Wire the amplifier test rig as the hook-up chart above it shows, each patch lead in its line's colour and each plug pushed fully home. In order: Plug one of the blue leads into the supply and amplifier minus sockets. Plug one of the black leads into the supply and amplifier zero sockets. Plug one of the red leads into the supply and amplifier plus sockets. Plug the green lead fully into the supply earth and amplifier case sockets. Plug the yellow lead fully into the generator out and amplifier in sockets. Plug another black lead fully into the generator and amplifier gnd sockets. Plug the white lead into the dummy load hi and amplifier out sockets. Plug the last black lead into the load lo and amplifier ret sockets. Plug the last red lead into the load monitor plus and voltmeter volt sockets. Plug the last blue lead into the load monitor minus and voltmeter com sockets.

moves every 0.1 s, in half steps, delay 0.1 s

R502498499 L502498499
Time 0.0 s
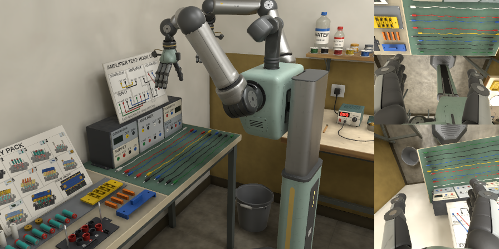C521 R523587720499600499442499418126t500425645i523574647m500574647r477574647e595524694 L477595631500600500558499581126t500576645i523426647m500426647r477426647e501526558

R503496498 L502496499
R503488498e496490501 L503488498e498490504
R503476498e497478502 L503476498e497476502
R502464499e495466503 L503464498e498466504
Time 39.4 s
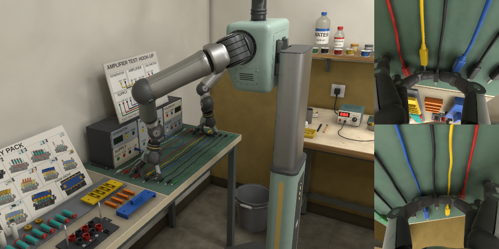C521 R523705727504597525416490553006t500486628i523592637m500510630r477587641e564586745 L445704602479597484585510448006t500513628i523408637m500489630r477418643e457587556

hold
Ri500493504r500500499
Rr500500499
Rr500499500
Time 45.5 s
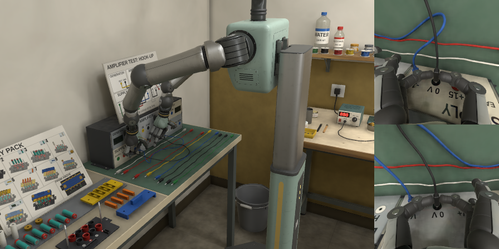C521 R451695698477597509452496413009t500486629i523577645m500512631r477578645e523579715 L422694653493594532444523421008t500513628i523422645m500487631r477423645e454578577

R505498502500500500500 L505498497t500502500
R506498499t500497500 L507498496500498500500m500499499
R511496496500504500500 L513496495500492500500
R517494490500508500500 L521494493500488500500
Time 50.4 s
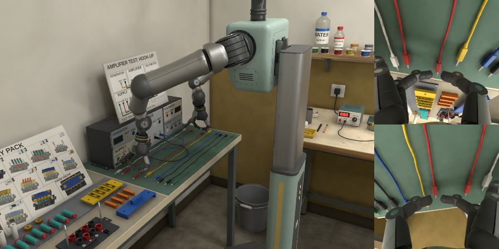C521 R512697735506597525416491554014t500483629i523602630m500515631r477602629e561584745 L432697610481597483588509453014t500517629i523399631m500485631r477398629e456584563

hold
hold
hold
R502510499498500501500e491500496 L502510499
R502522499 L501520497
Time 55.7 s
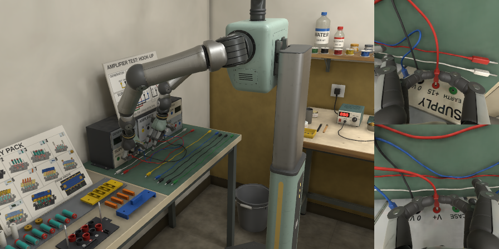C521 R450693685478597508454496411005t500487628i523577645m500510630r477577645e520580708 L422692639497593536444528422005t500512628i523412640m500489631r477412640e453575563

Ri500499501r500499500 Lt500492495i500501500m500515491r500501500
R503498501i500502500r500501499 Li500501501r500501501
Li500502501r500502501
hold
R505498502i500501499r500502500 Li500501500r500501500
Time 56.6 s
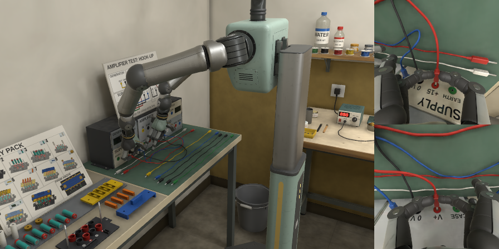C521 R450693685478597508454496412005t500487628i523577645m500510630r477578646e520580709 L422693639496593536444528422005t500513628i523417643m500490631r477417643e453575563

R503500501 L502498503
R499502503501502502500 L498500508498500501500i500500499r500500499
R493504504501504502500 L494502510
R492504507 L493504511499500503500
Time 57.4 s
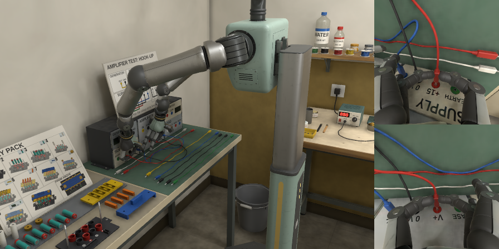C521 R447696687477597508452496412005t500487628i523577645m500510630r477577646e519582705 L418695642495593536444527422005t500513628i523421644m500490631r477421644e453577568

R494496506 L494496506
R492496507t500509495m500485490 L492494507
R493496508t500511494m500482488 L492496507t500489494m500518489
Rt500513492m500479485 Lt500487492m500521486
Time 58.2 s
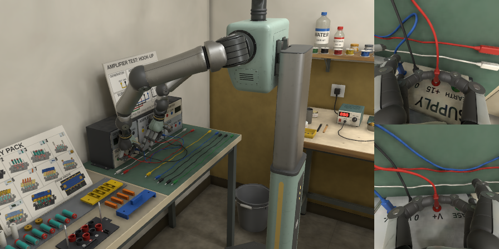C521 R445695687477597509452497412005t500487628i523577645m500510630r477577646e519582704 L417694643495593536444527422005t500512628i523422645m500489631r477422645e453578570

hold
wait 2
Rt500511493m500481488 L498498504t500488493m500520488
R499496503t500502499m500496498 Lt500498499m500504499
Rt500499500m500500501 Lt500501500m500500501
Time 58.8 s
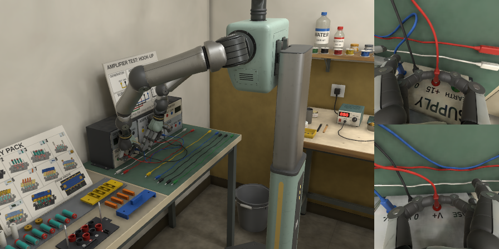C521 R445695687477597509452497412006t500487628i523577645m500510630r477577646e519582704 L417694643495593536444527422005t500512628i523422645m500489631r477422645e453578570

R500498504m500501500 L499496503m500499500
R502498503t500499500 Lt500501500
R504498502t500499500m500501499 L502498499t500501500m500500499
R504498500t500497500i500502499m500502499r500502499 Lt500503500m500498499
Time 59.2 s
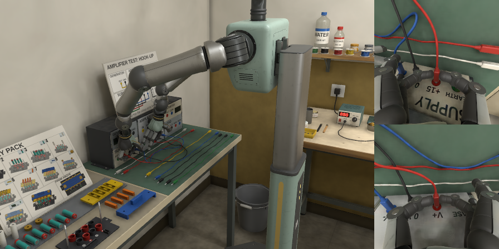C521 R445695688477597509452497412009t500486629i523577645m500512631r477577646e519582704 L417694643495593536444527422008t500514629i523422645m500487632r477422645e453578570

R506498499t500497500 L505496497t500503500
R513496495500506500500t500497500 L513494495500492500500
R520496491500510500500t500497500 L521494493500486500500t500501500
R521496488t500498500 L525494491500490500500i500493497r500493497
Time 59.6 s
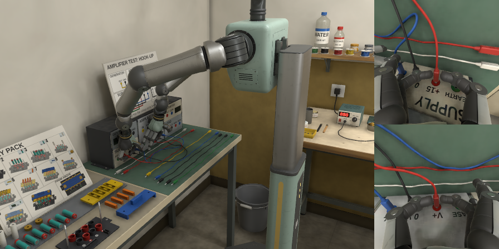C521 R446695687477597510449497414013t500483628i523579644m500514630r477579645e519582705 L418694643494593536447527420013t500516629i523422645m500486631r477422645e453577567

R519498489t500502500i500524485m500499500r500524484 L523496492t500498501i500476484m500502500r500476484
R512498493t500506501m500495501 L516498496t500495501i500477485m500505500
R507498496 Lt500495500m500505500r500483488
R503498501m500495500r500507494 Lt500495500m500505500
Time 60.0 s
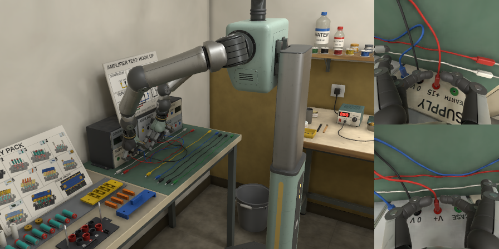C521 R449695685477597510448497415009t500485629i523599632m500512631r477599633e520582707 L422694641493593536449527418008t500514629i523401632m500488631r477402632e453577564

R501498502t500504500m500494499 L501498502t500496500m500505500
R499498503t500504500 L499496503t500496500m500505500
R499498503t500504500m500496500 L498496504t500496500m500505500
R496498505t500504500m500496500 L495496507t500496500m500506500
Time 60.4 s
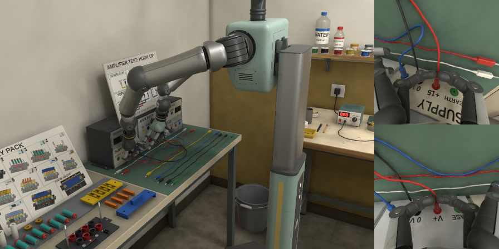C521 R449695685477597510448497415000t500489629i523602629m500506630r477602629e520582706 L421694641493593536449527418000t500510629i523398630m500493631r477397629e453577565

R491496508t500505499m500495500 L492496509t500495499m500506499
R485494511t500506499m500494499 L488494511t500499499m500502499
R480494514t500504497m500495497r500499501 L483492514t500496497i500501501m500507495r500501501
R478494517t500507495i500497503m500490493r500494505 L480494518t500493495i500506505m500511492r500504504
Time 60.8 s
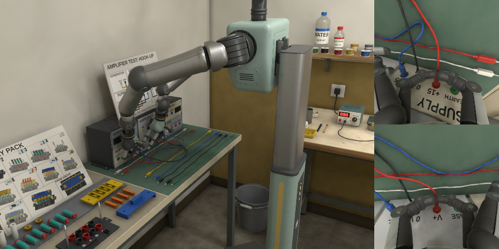C521 R448695685478597510449497414000t500491631i523602629m500506632r477602629e519582704 L420693642493593535449527418000t500509630i523398630m500494632r477397629e453577567

R477494520t500509493i500493506m500486490 L479494519t500491494m500514491r500507506
R477494520i500492506m500486491r500494505 Li500506505r500507506
R480494518i500493506r500494505 L483492514501498502500i500506505r500506505
Ri500494505r500494505 Li500507505r500507505
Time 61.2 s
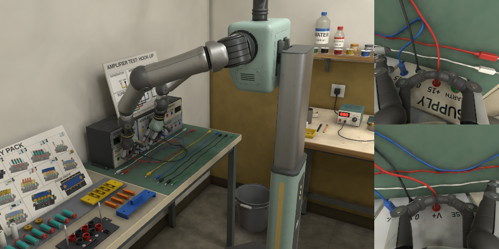C521 R447694686478597510448497414000t500491630i523596635m500505631r477596634e519583703 L419693643494594535450527418000t500509630i523404635m500495632r477404635e454578568

Ri500493504m500487492r500493505 Li500507505r500506504
R485492513501502502500 L486492515t500492495
R497482506501504502500t500505496i500500499m500492494r500500499e498482508 L494484510500494500500t500495496i500499499m500508494r500498499e497486502
R512470498499508503500t500498498i500511492m500502498r500508494 L505476502497486499500t500502498i500491493m500498497r500491494e493478492
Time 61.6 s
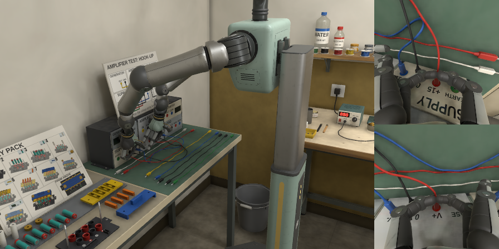C521 R447694686478597510448497415000t500491630i523586642m500505631r477589640e518581704 L419693642494594534451527417000t500509630i523411640m500495632r477410639e453577568

R539456487496522498500t500493499i500514490m500509499r500511492 L521466493493472495500t500507500i500487490m500491499r500490492
R573450479495538491500i500512491m500511501r500511491 L537462479488460491500t500508500m500489500r500494495
R596448494494550490500i500506495 L542462472487452489500m500492501r500493494
R608454520494556490500t500497500i500504497e537488562 L541466467484450488500i500498498
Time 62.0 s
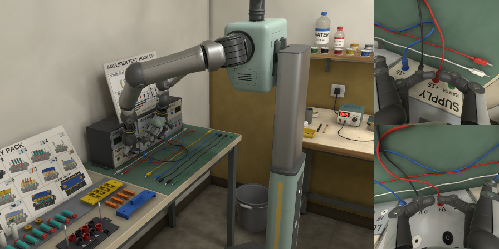C521 R456685684483598511431497428010t500485629i523597634m500513631r477600631e522577714 L423687640491596527472523407009t500514629i523399630m500488630r477404635e452572564

R603472552493558488500i500504497r500502498e547492567 L539472467484450488500r500495496
R595490575490560487500r500502498e557500569 L533476465484452488500r500497497
R592500586490560487500i500504496e562506566 L529480458486452487500i500498498
R590500587493558488500i500503497e568504563 L526484456486452487500i500497497
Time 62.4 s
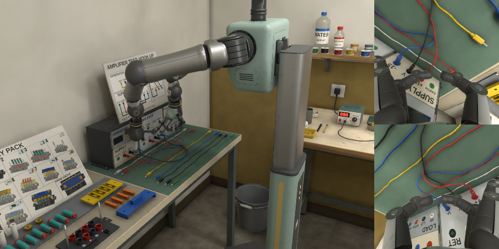C521 R478680696496599510407500464014t500484629i523600632m500515631r477598633e535576730 L431682632493599513511514401013t500516629i523400632m500485631r477399630e452570561

R591500584493558488500r500505495e569502557 L522490449484452488500
R591498584493558488500i500502498e567486554 L520496445484452488500
R589502585491560489500e567482549 L515504445486450487500i500496497
R585508581491558489500 L508514449486452487500
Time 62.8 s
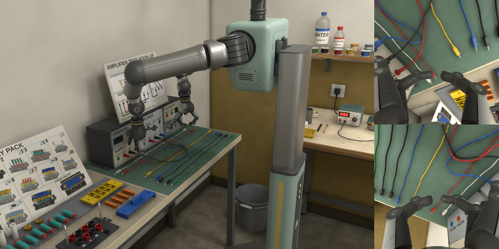C521 R497680715508600503401508508014t500484629i523602629m500515631r477598633e551574743 L436680620500600501546500411013t500517629i523400631m500485631r477398629e452571558

R578520578493554488500 L504526454484452488500i500498498
R567534570494548490500 L500536459484452488500
R547542554496538493500 L497540470487454489500
R533544539497528495500 L496538477488460491500
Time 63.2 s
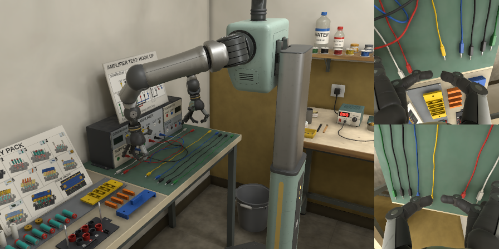C521 R513688732516598492413517547014t500484629i523602629m500515631r477598633e563577748 L436688610513599491577485438013t500517629i523397629m500485631r477397629e453577561

R521538525498516497500 L497534483492476493500e505520534
R513528515 L497524490
R508514507 L497512495
R503502501
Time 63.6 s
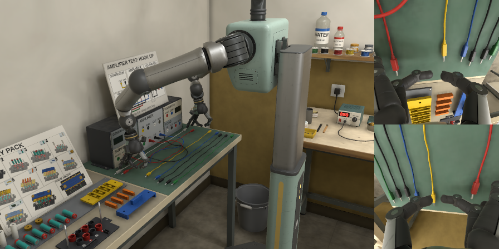C521 R516694737517598490417520553014t500484629i523602629m500515631r477598633e564580748 L435694608517598489583480448013t500517629i523397629m500485631r477397629e454580565

hold
hold
hold
hold
R501498497
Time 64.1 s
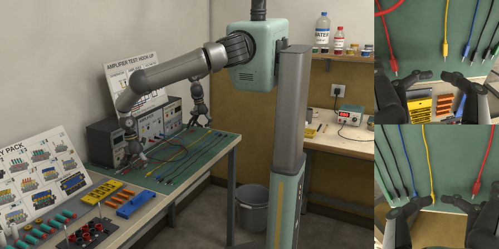C521 R516694737517598490417519553014t500484629i523602629m500515631r477598633e564580748 L435694608517598489583480447013t500517629i523397629m500485631r477397629e454580565

R502498495
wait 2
R502498499
hold
R500504496500504500500 L503504498
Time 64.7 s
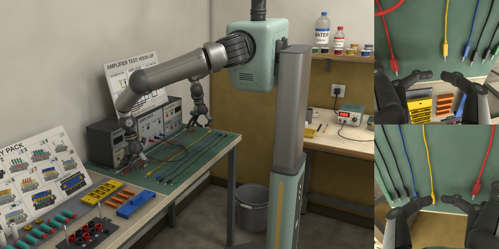C521 R516694736517598490417519553014t500484629i523602629m500515631r477598633e564580747 L435694608517598489583480447013t500517629i523397629m500485631r477397629e454580565

R498512488498514501500 L503514498501498502500
R497520486499516503500 L502520499
R499522494501510502500 L502522499
R501518497 L503520498
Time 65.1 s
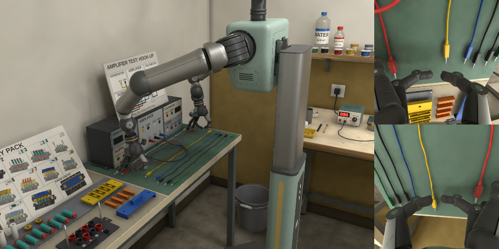C521 R516698734515598488422519559014t500484629i523602629m500515631r477598633e564583746 L435697608516598490583481448013t500517629i523397629m500485631r477397629e455583566

R503512498500500500500 L502514499
R508506498500498500500 L508506498
R518502495500496500500r500505496e501496502 L520502491
R529502490500496500500r500505496 L532500484
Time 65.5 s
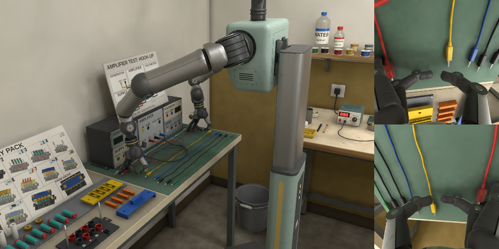C521 R517700734515598489421518559014t500484629i523602629m500515631r477601631e564584746 L436700608516598490583481448013t500517629i523396628m500485631r477397628e455584565

R536500487499496498500r500503497 L539500480
R542498485499494498500i500499501r500500499 L545498477500498500500r500501501
R547498485500492500500r500502498 L549498477i500502502
R544498484500494500500r500500499 L547498478
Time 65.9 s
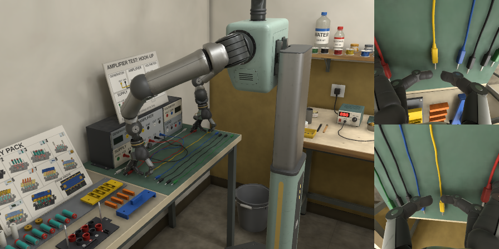C521 R525700731515598490419519555014t500484629i523603629m500515631r477603629e571583749 L446700603515598490584482449013t500517629i523396628m500485631r477397628e456584556

R542498485498494501500r500500501 L544498480i500502502
R536500487497494499500 L538500481i500502502
R531500489499496498500i500499501 L532500484e501496486
R519496494500498500500 L521496488
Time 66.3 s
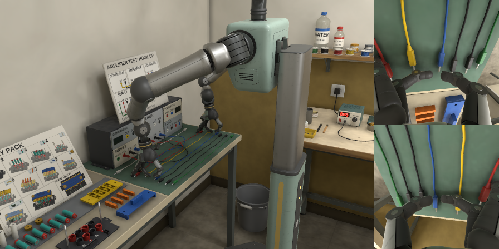C521 R533700729516598490416519552014t500484629i523603629m500515631r477603628e576582750 L454700600515598490584482449013t500517629i523396628m500485631r477397629e457584551

R508492498500498500500 L507492496
R498482501 L500482500
R495466503 L497466502
R480460509i500501499e484476504 L480460509i500500499
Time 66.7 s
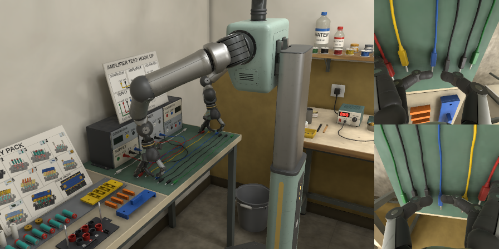C521 R534698729516598490416519551014t500484629i523602630m500515631r477603629e578580751 L454697599516598490584481449013t500517629i523398630m500485631r477397629e456582549

R454468524500502500500 L452468525i500499499
R428482536 L429484540
R418498542 L417498544i500496497
R418506542500502500500 L421506543i500497497
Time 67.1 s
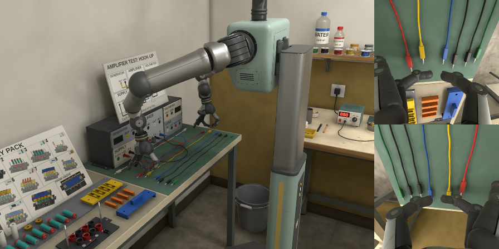C521 R522692735516598490417519552014t500484629i523602629m500515631r477603629e568579749 L443692606516598490584481449013t500517629i523399631m500485631r477397629e454580559

R431506537502504499500 L431506537i500498498e499504583
R449504527 L447504528
R462502519 L462500519
R478500510501500502500 L480500509
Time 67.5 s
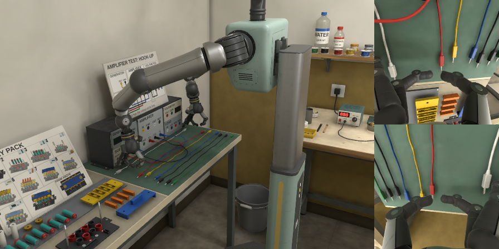C521 R507694742517598489418520553014t500484629i523603629m500515631r477603629e555581743 L428693613516598490584481449013t500517629i523397629m500485631r477397629e455581573

L493500504
hold
R502498499
hold
